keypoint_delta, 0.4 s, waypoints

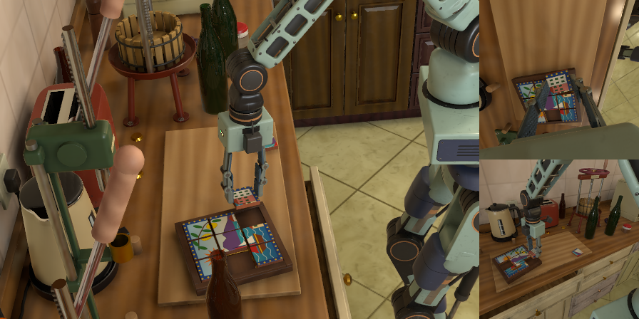R -63 1005 1166, -8 100 -2, 93 9 35, 51. Base. Camera 1100, -4 62 78, 100 7 0

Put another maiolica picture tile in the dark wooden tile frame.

R512516477507501506492500492 B500500500
